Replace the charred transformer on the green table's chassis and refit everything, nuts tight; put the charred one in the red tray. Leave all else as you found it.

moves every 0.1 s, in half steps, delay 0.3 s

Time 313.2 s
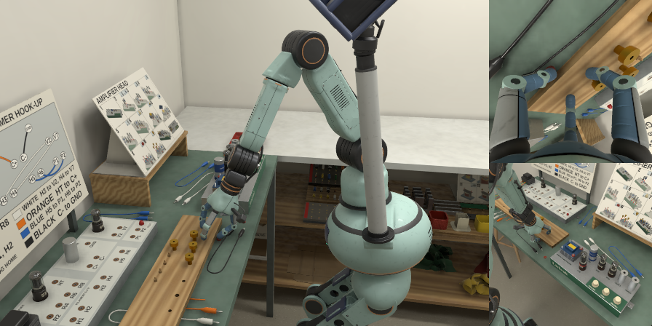C526 R471697542458591495410458489053t500467646i530518646m469518646e540568570

R506502536t500493502
R506502536t500492502
R506502536
R506502536t500491502
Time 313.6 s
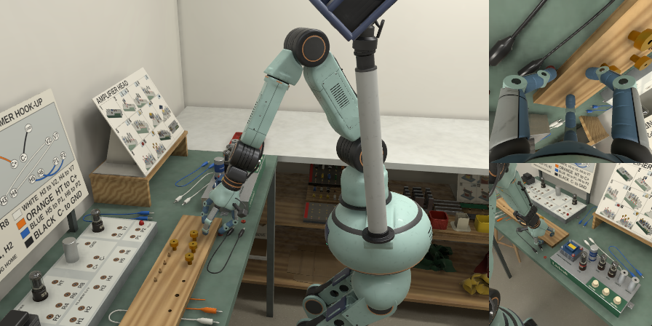C526 R472697549458591495410458489053t500467646i530518646m469518646e542567573

R507502534
R507502534t500490502
R505502533
R506502531t500489502
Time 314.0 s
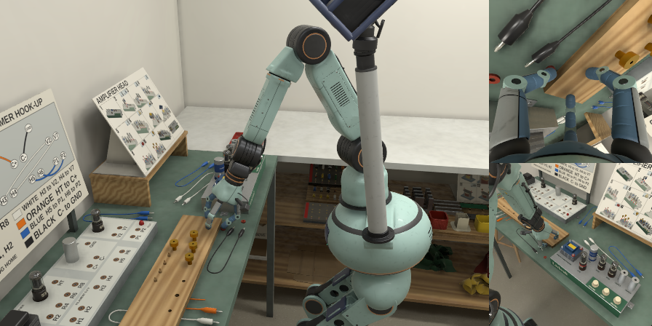C526 R473697556458591495410458489053t500467646i530518646m469518646e543566576

R506502531
R504502526t500488502
R502502521t500487502
R500500511
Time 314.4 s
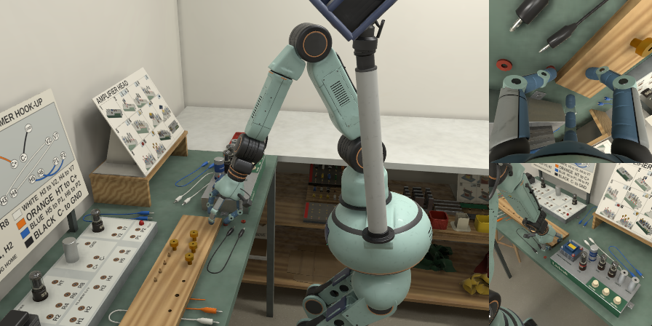C526 R475697564459591494410458489053t500467646i530518646m469518646e545565580

Rt500486502
Rt500486502
R497498501t500486503
R497492501t500486503
